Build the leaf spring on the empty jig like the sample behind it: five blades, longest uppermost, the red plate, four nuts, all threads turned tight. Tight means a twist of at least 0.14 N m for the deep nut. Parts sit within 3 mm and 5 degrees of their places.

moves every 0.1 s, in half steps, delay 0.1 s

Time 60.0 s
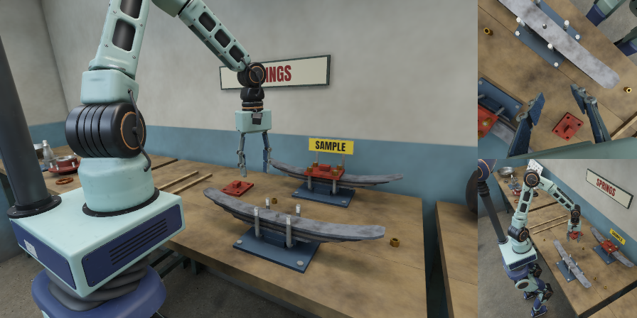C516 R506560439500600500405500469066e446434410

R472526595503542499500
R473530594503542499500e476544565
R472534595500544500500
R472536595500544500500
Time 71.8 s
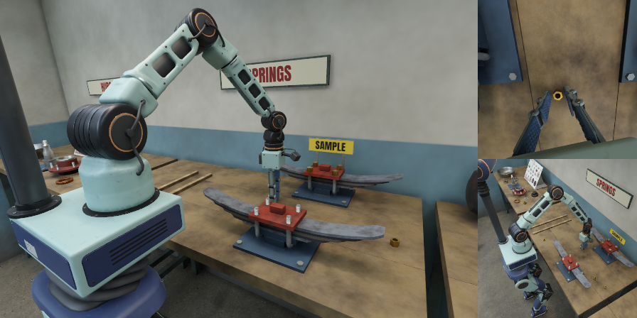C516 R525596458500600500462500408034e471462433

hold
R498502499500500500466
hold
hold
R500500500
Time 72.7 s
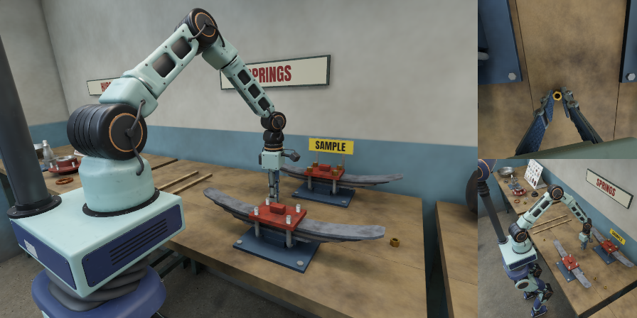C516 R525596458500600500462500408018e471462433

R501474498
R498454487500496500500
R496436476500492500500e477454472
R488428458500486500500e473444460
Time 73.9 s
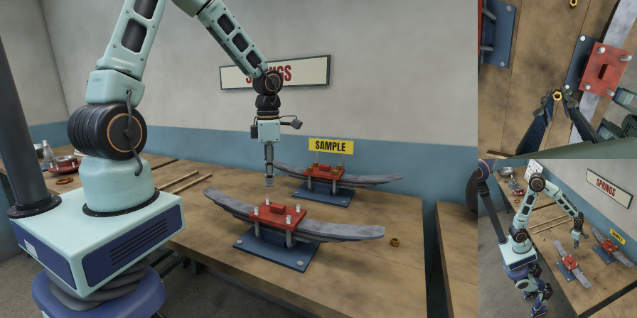C516 R517564426500600501498501400018e458433402

R483484428499476502500
R487496452500484500500
R494506475498490499500
R497506489
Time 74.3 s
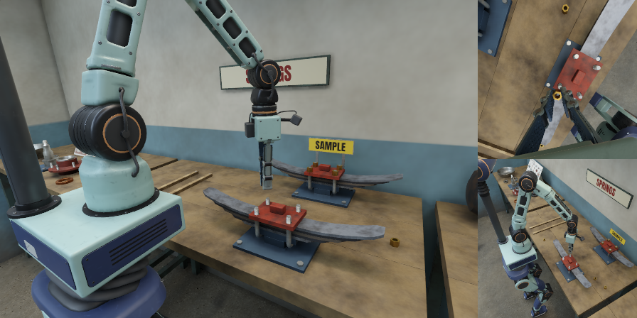C516 R513560411500600501515501401018e454428391

hold
hold
hold
hold
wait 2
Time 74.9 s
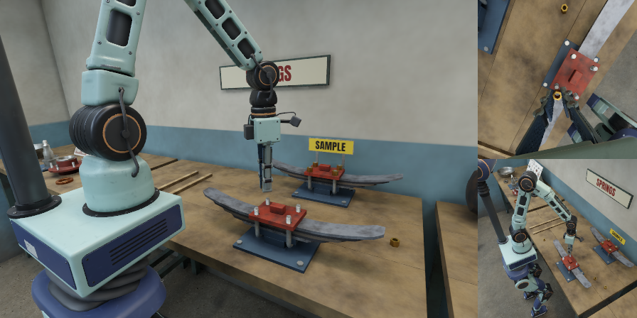C516 R513561409500600500517500402018e454428391

R506506501e514502497
R510514504e524506499
R509522501e526508504
R504528500502500501500e524510507
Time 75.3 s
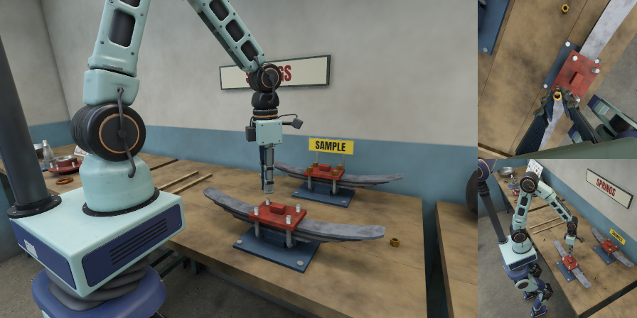C516 R514563410500600500517500402018e457429390

R500526500e520510505
R500522500e517506503
R500518500e514506504
R500516500e512504503
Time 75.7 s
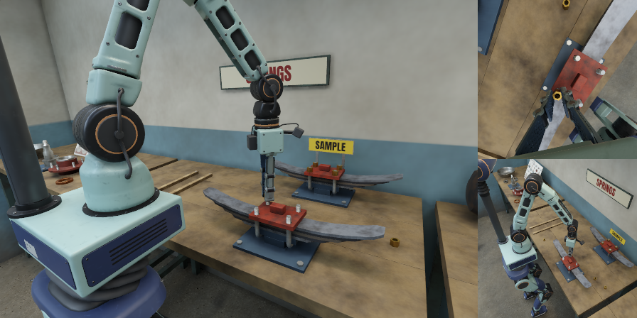C516 R514568410500600500517500402018e462431392

Re506502501
R502502501
hold
hold
R502502501500546500500e501502498
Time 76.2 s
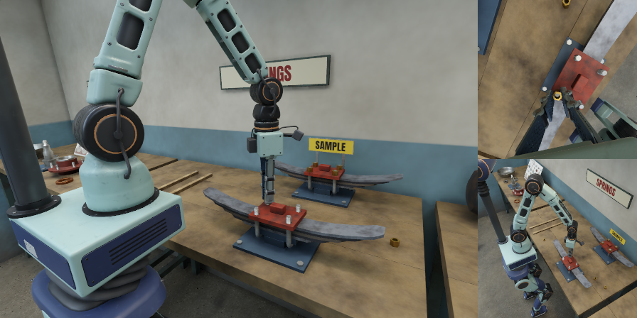C516 R514570410500600500517500402018e463431392

R502502501500594500500
R502502501500610500500
R502502501498610499500
R502502501498612499500
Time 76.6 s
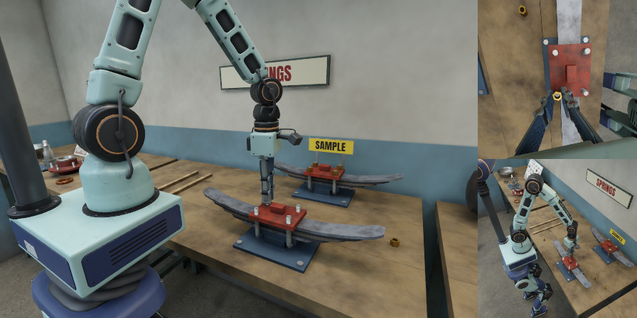C516 R514570410500600500455500411018e462432393

R502502501498612499500
R502502501500614500500
R502502501499612502500
R502502501497610501500e489510538
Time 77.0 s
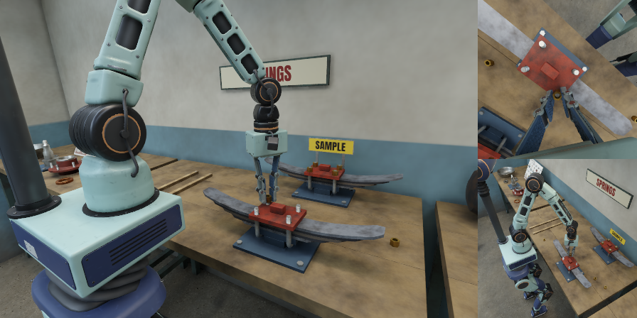C516 R514570410500600501403500475018e460432398

R502502501498610499500
R502502501498610499500
R503502502500612500500
R504502500500612500500e485516540
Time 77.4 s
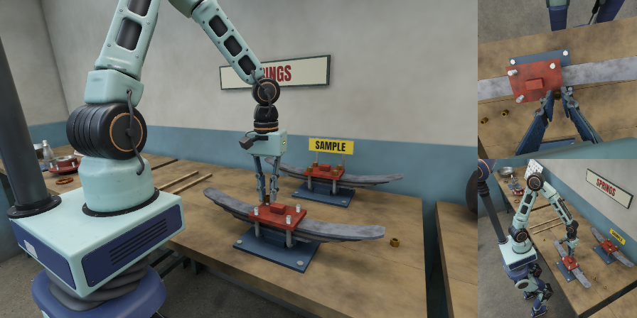C516 R514570410500600500416500554018e457434404

R504502500498614499500
R504502500498612499500
R504502500498610499500
R504502500498610499500
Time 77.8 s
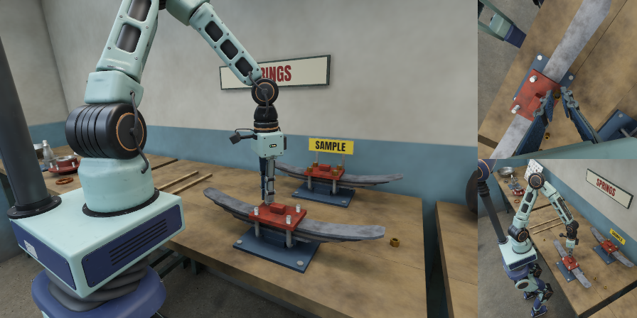C516 R514570410500600500475499597018e454437412

R504502500498614499500e482528552
R504502500498612499500
R504502500498612499500
R503502499498612499500e481540554
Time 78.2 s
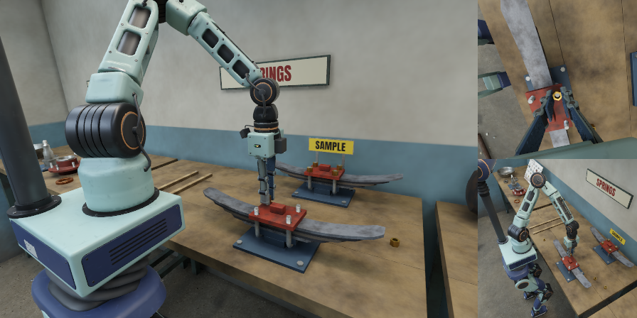C516 R514570410500600501563500577018e450442421

R504502498498612499500
R504502498498612499500
R504502498498612499500
R504502498497610501500e486550550
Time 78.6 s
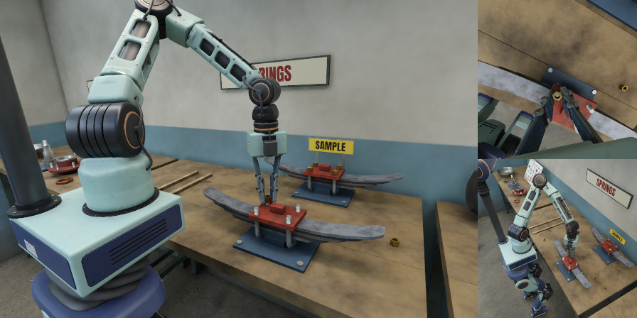C516 R514571410500600501600500505018e446449432

R504502498497614501500
R503502499498612499500
R503502499498614499500e489550538
R503502499498610499500
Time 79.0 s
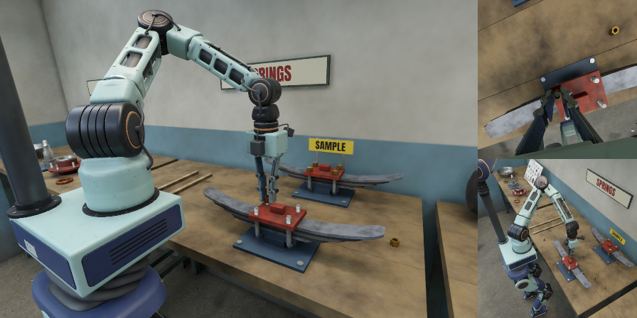C516 R514571410500600501570501429018e443459440

R503502499498604499500
R503502499498568499500
hold
R503502499500504500500
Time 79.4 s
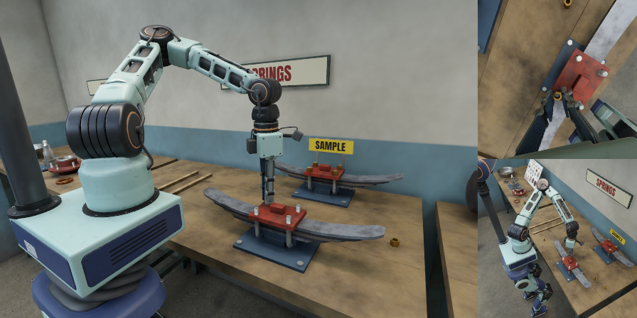C516 R514571410500600500518500402018e442466446

hold
hold
R503502499498500499512
hold
hold
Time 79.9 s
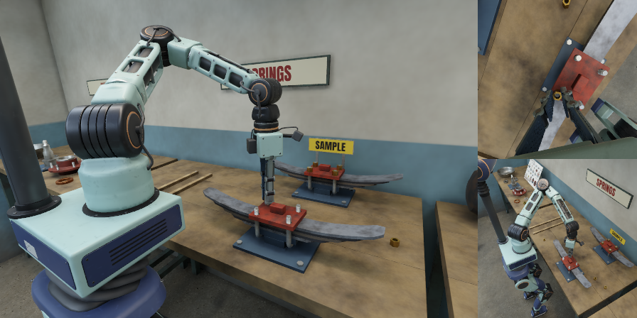C516 R514571410500600500518500402018e442466446

hold
R500500500500492500500e501502503
R500500500500454500500e504488493
R500498500500412500500
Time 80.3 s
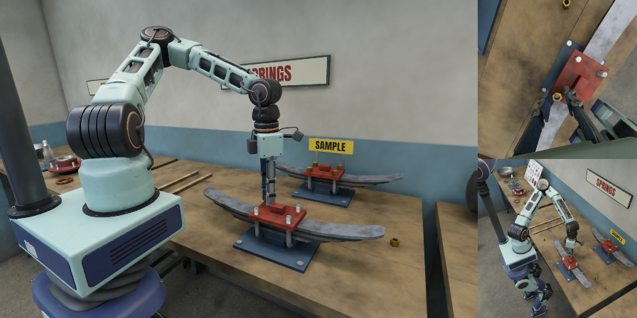C516 R514571410500600500520500402031e442467446

R500498500500392500500
R500498500500392500500e510460469
R500498500499392502500
R499500502499390502500
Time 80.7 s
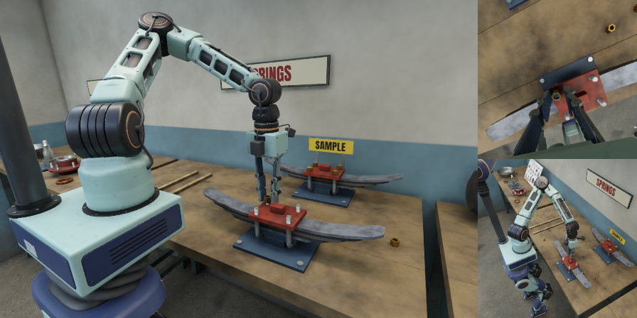C516 R514571410500600500580500441031e443459441

R500500500502388501500e513458459
R500498500502390501500
R498498499500392500500
R500498500500392500500
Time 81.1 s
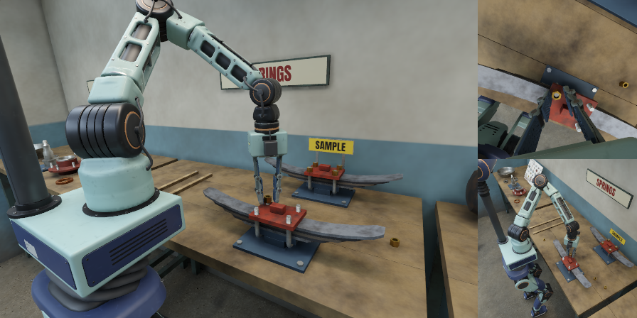C516 R514571410500600500598500521031e446450432

R500498500500392500500e514468457
R500498500500390500500
R498500499500390500500
R500500500502390501500
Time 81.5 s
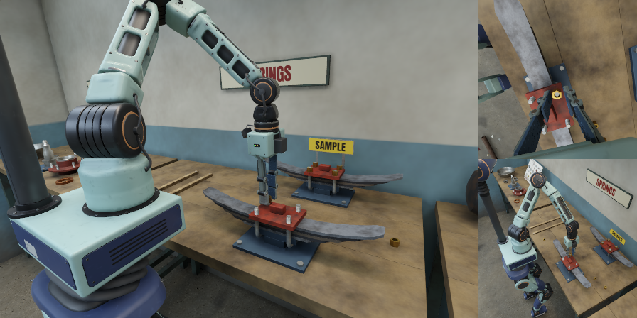C516 R514570410500600500551500586031e450442422

R500500500499390502500e517480461
R500498500500392500500
R499498502502392501500
R498498499502390501500e515486467
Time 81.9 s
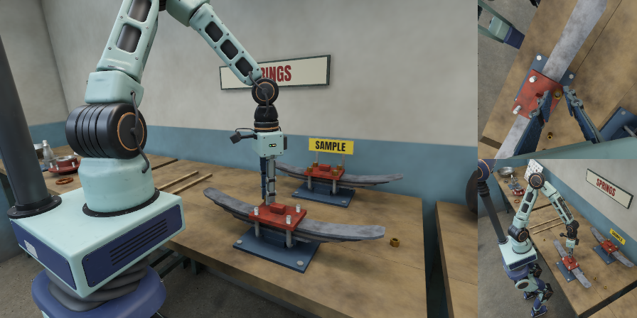C516 R514570410500600500470500595031e454437412

R500500500500390500500
R499500502500390500500
R500498500500390500500
R500498500500390500500
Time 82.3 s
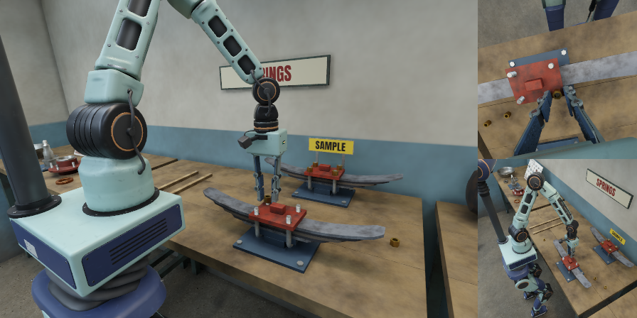C516 R514570410500600500414500551031e457434404

R500500500500390500500
R500500500502390501500
R498498499502392501500e508496479
R500498500500390500500
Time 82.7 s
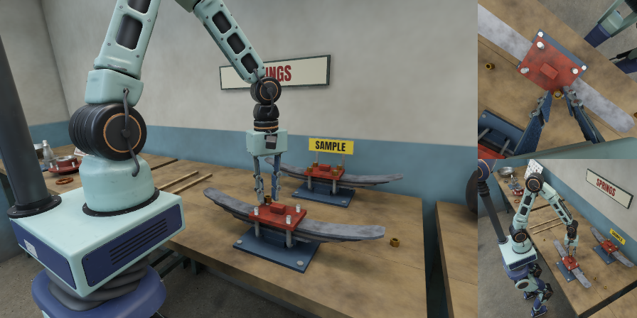C516 R514570410500600500408500460031e460432397

R499500502500388500500
R500500500500390500500
R500498500502392501500
R500498500502396501500
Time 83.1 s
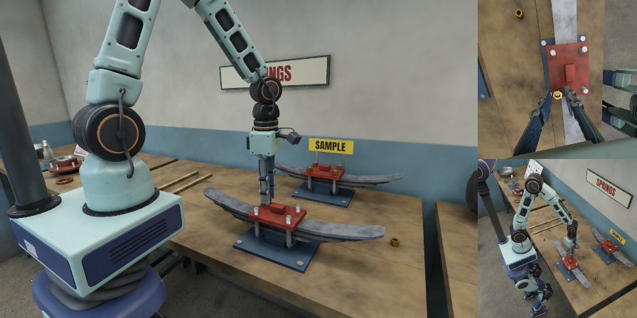C516 R514569410500600500468500405031e462431393

R500500500500436500500
R500500500500478500500
hold
hold
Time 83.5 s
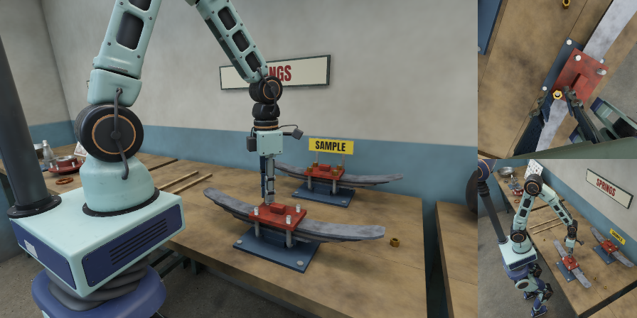C516 R514569410500600500518500402031e463431390

R500500500500500500470
hold
hold
hold
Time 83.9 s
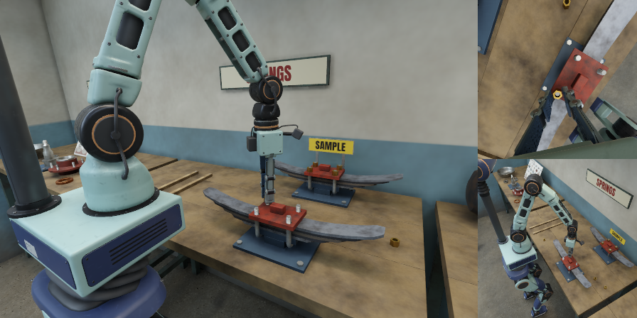C516 R514569410500600500518500402021e463431390

hold
hold
R500500500500508500500
R500500500500548500500
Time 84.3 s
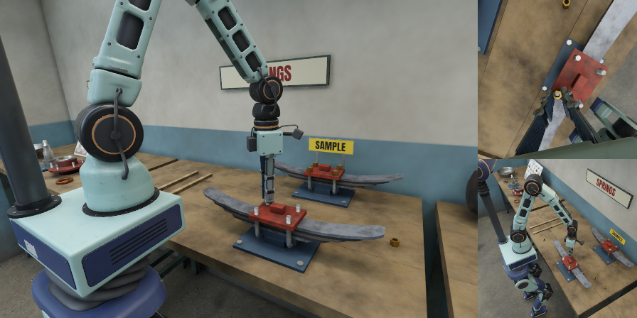C516 R514569410500600500518500402018e463431390

R500500500500588500500
R500500500498606499500
R500500500498610499500
R500500500500610500500
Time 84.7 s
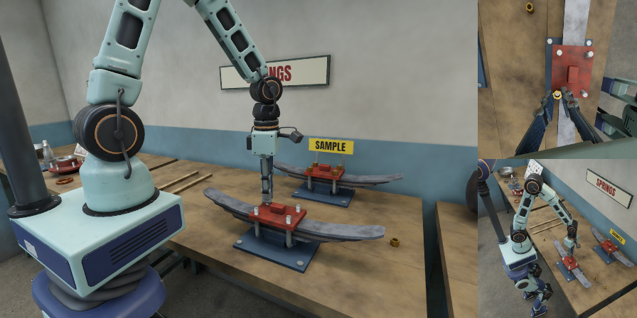C516 R514569410500600500463500407018e462431392

R500500500500610500500
R500500500497610501500
R500500500497612501500
R500500500498608499500
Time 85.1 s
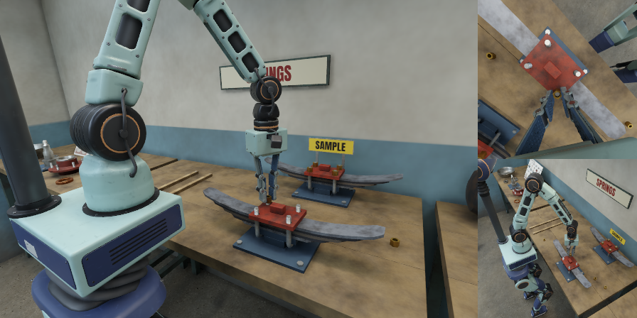C516 R514569410500600500406500466018e460432396

R500500500500610500500
R500500500500612500500
R500500500498612499500e484510534
R500500500498610499500
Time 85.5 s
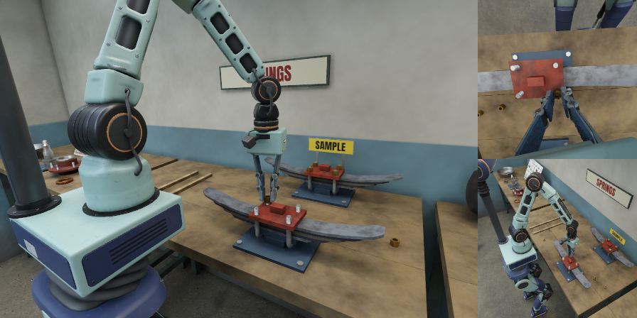C516 R514569410500600500411500546018e458433401

R500500500498612499500
R500500500500610500500
R500500500500608500500e483516543
R500500500498608499500
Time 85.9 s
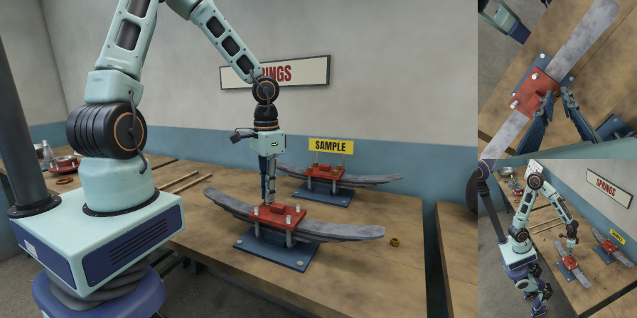C516 R514569410500600501476499597018e455435408

R500500500497610501500
R500500500500610500500
R500500500498608499500
R500500500498610499500e479534550
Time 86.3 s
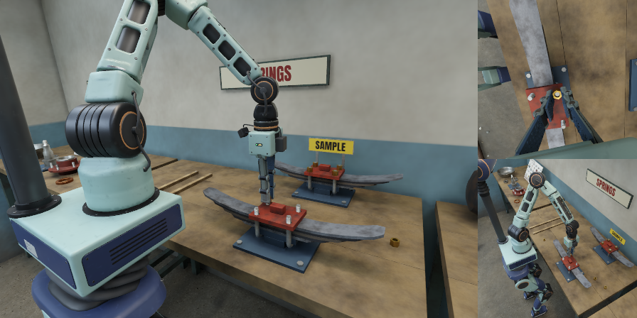C516 R514570410500600501556499583018e451439418

R500500500498610499500
R500500500498610499500
R500500500500610500500
R500500500500610500500e484544549
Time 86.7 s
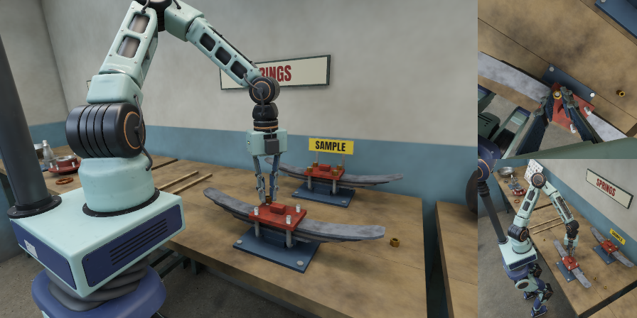C516 R514570410500600500599500515018e446446428

R500500500498610499500
R500500500498610499500
R500500500500610500500
R500500500500610500500e489546538
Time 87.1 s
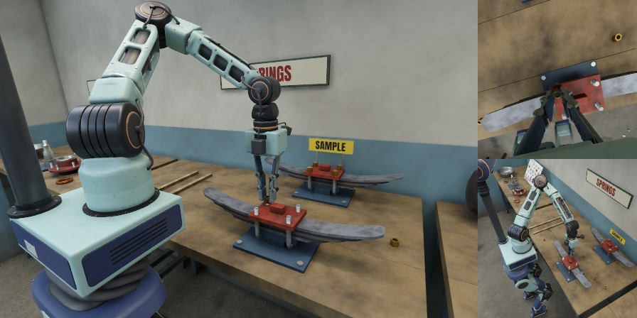C516 R514570410500600500577500436018e443456438

R500500500498602499500
R500500500500562500500
R500500500500522500500
hold
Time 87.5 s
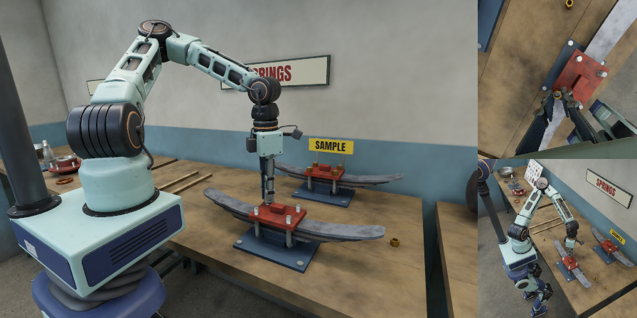C516 R514570410500600500519500402018e442463444

hold
R500500500500500500512
hold
hold
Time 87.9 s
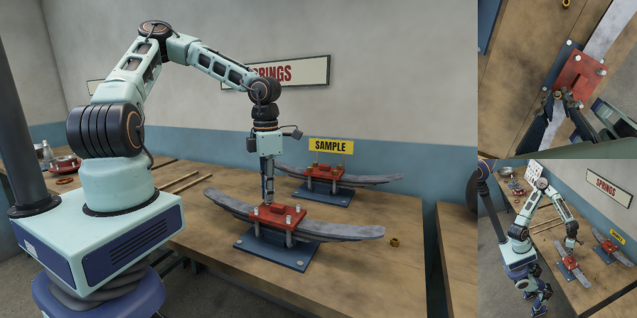C516 R514570410500600500517500402021e441464444

hold
R500500500500492500500
R500500500500454500500
R500500500500412500500
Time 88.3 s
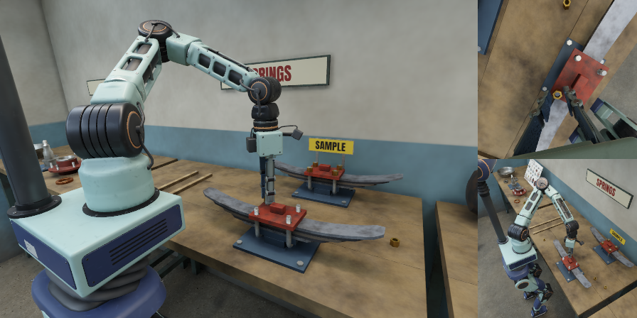C516 R514570410500600500520500402031e441463444

R501500498500394500500e509462470
R501500498500390500500
R500500500500388500500
R500500500500390500500
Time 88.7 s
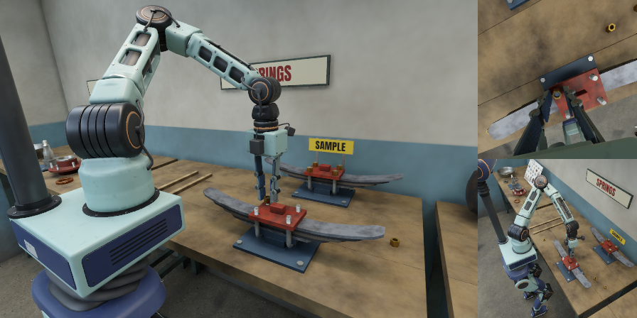C516 R514570410500600500581500441031e444455437

R500500500500390500500e512462461
R500500500500388500500
R500500500500392500500
R500498500500390500500
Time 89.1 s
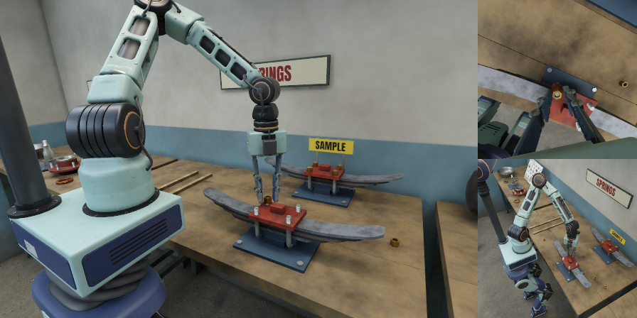C516 R514570410500600500598500520031e447446428

R500498500500390500500
R500500500500390500500e516476458
R500500500500390500500
R500500500499388502500
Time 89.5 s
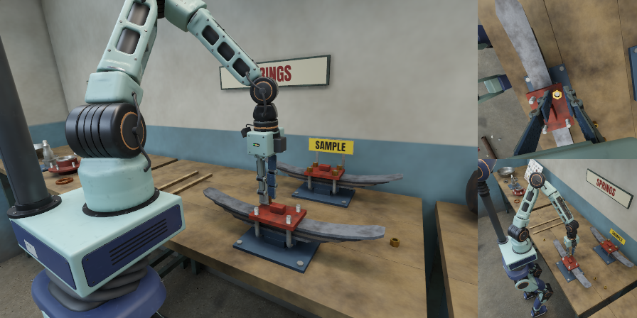C516 R514570410500600500559500580031e451439418

R498500499499392502500
R500500500502390501500
R500500500502392501500e515486467
R500500500500392500500
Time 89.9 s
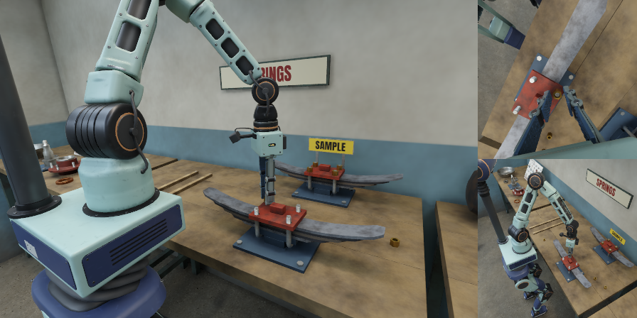C516 R514570410500600500479500598031e455435408

R499500502500392500500
R500500500502392501500
R500498500502390501500
R500500500500388500500
